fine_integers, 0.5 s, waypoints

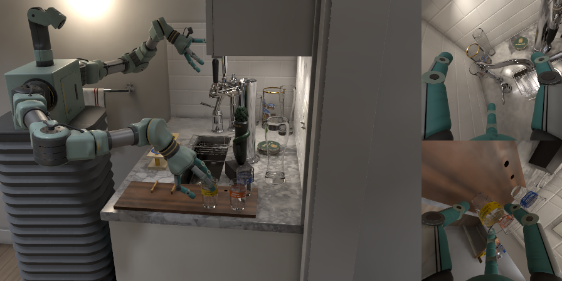R 622 -353 87, 62 9 -78, 77 11 62, 68, tips 0 -53 147, 32 16 153, -33 16 153. L 602 333 357, 81 -11 -57, -14 -99 0, 142, tips 0 82 147, 71 -41 147, -71 -41 147. Base. Camera 681 -1472 678, -3 93 -37, 100 3 -2
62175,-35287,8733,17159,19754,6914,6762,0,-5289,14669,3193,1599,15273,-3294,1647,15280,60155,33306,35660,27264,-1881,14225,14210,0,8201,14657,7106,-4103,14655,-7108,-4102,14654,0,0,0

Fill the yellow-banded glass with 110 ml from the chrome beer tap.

62164,-35371,12899,17190,19787,6875,5279,0,-5199,14665,1775,1140,15003,-1946,1225,15065,60175,33255,35661,27269,-2023,14231,14210,0,8202,14656,7110,-4105,14652,-7111,-4104,14652,-2,-6,0
